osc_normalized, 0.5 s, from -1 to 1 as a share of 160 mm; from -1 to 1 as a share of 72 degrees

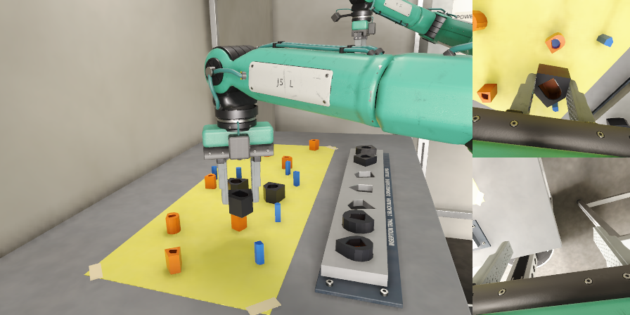R 480 -344 267, 0 0 -100, 0 -100 0, 110. L 558 504 86, 1 0 -100, -88 -48 -1, 40. Base. Camera 309 1012 326, 43 -86 -29, -90 -43 -5

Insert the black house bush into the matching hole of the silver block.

[-0.001, -0.002, 0.000, 0.000, 0.000, 0.000, -1.00, -0.481, -0.717, -0.026, 0.005, -0.002, -0.714, 0.45, 0.000, 0.000, 0.000]
